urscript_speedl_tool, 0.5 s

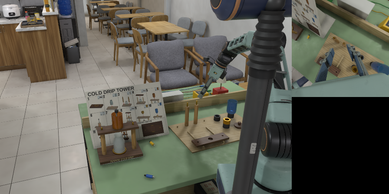R 299 584 1322, -39 90 17, 42 1 91, 52. Base. Camera 805, -1 41 91, 100 2 0

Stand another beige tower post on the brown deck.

speedl(in_tool([-0.033, 0.032, 0.033, 0.02, 0.01, -0.05]), a=5)
rq_move(159)
set_base([0.000, 0.000, 0.000])
